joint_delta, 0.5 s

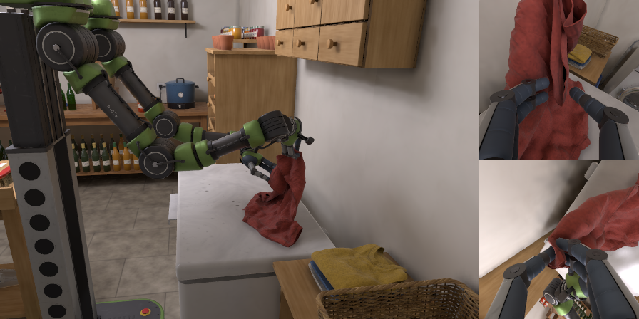R joints 8 30 83 64 -64 132, 747 -141 1126, 34 54 -77, -62 -49 -61, 0, tips 0 -8 145, 12 4 147, -12 4 146. L joints -9 30 55 77 -90 13, 681 -80 1013, 48 -80 -37, -83 -54 10, 29, tips 0 24 146, 12 -22 146, -12 -23 146. Torso joints 723. Base. Camera 392 -1234 1484, 14 94 -32, 99 -14 1

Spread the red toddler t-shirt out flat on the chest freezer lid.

Rt500528482i500476486m500478488 L486524451501520478501t500500500i500500500m500500500 B500500500
